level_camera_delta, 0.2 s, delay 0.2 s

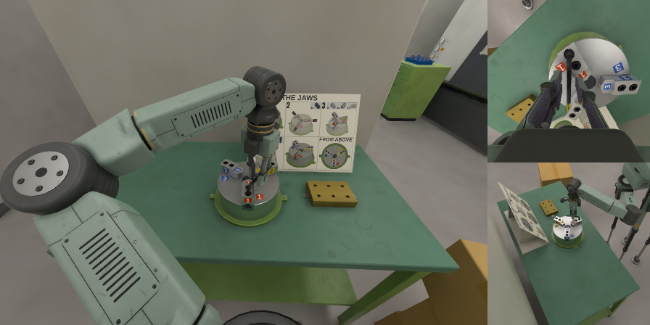R 39 360 392, 0 100 1, -81 -1 59, 24. Base. Camera 529, 0 63 78, 100 0 0

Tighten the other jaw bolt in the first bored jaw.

R500505500500500499500 B500500500
